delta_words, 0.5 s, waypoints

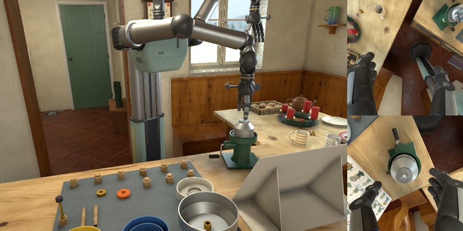R 323 348 1092, 1 100 0, 20 0 98, 106, tips 0 -63 145, 23 60 147, 0 61 147, -23 61 147. L 450 42 1486, -1 100 0, -76 0 -65, 126, tips 0 76 145, 23 -74 147, 0 -74 147, -23 -74 147. Base. Camera 607, -1 31 95, 100 2 0

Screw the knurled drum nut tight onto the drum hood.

R right 0 open 1t500500500i500500500m500500500r500500500 L right 23 down 44 away 15 tipnear 6 ccw 33 tipleft 3 B500500500
